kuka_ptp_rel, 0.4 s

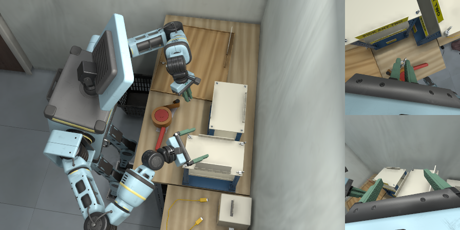R joints 112 56 -79 124 -126 40 58, 527 -116 409, 75 61 -26, 60 -79 -14, 110. L joints 102 41 -61 120 -93 101 45, 433 143 305, 30 -18 -94, -52 -86 0, 12. Torso joints 485. Base. Camera 580 -702 1778, -12 45 -89, 98 22 -2

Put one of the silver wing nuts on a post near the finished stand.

R: PTP_REL {A1 0.01, A2 0.00, A3 0.02, A4 0.05, A5 -0.03, A6 0.05, A7 0.05}
L: PTP_REL {A1 3.97, A2 -12.52, A3 -4.16, A4 -22.08, A5 -7.37, A6 0.34, A7 0.49}
L: GRIP(0.0)
